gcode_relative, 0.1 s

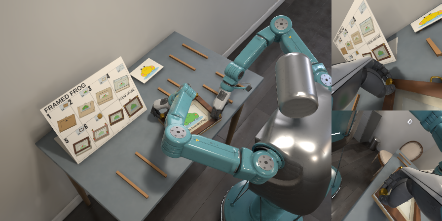R 409 -8 48, 0 -1 -100, 0 100 -1, 17, tips 15 31 124, 23 63 125, 6 63 124. L 612 164 49, 1 0 -100, -86 -51 -1, 17, tips 17 -30 124, 23 -62 125, 7 -63 124. Base. Camera 43 808 1234, 39 -46 -80, -77 -64 -1

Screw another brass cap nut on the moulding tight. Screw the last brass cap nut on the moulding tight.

T1 G91 G1 X-0.8 Y-0.1 Z0.0 A-0.2 B0.1 C-6.1 S2.3
T2 G91 G1 X0.0 Y0.0 Z-0.5 A0.0 B0.1 C-5.9 S2.8
